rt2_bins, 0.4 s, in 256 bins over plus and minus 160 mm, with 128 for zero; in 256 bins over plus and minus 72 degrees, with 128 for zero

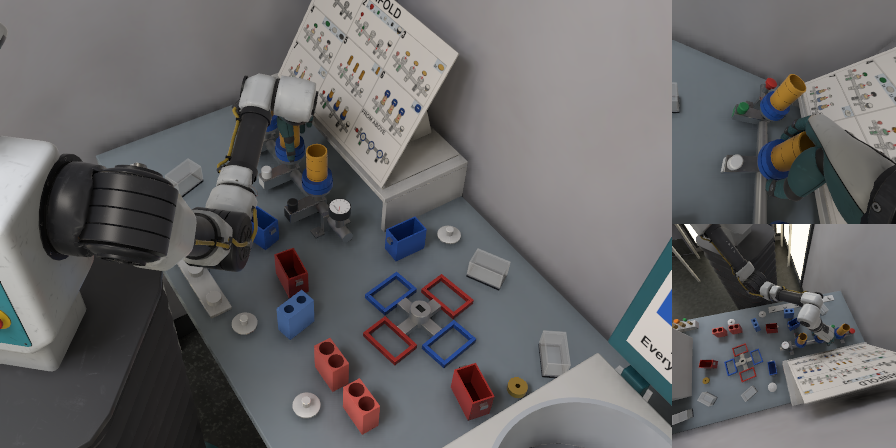R 608 -231 109, 0 -1 -100, 96 26 -1, 63, tips 15 8 124, 21 86 125, 4 86 125, -12 87 122, -28 88 109. Base. Camera -555 -525 1186, 66 11 -74, 17 -99 0

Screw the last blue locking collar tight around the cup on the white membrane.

0 128 128 128 128 128 196 88 128 128 128 128 128 128 128 128 128 128 128 128 128 128 128 128 128 128
